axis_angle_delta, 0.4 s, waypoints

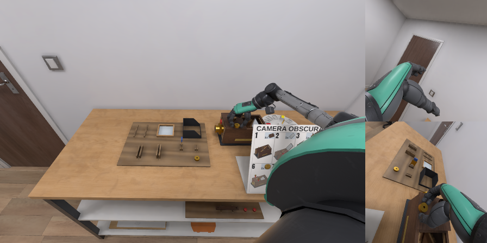R 435 -564 146, 0 0 -100, 74 67 0, 29, tips 15 24 124, 24 69 126, 7 69 125, -10 40 66, -21 39 59. L 380 459 682, 69 -71 -15, -69 -58 -44, 96, tips 15 12 123, 21 -106 124, 4 -106 125, -13 -107 122, -28 -104 102. Base. Head -30 41. Camera 75 -42 668, 65 -37 -66, -50 -87 0

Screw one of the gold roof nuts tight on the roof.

right position: 0.0 0.2 0.0; rotation: 0.03 0.06 1.00 7.4; gripper: 2.9; thumb: 0.0 0.0 0.0; middle: 0.0 0.0 0.0; ring: 0.0 0.1 -0.1; little: 0.0 0.0 0.0
left position: 0.1 0.0 0.0
base: 0.0 0.0 0.0
head: 0.1 -0.1
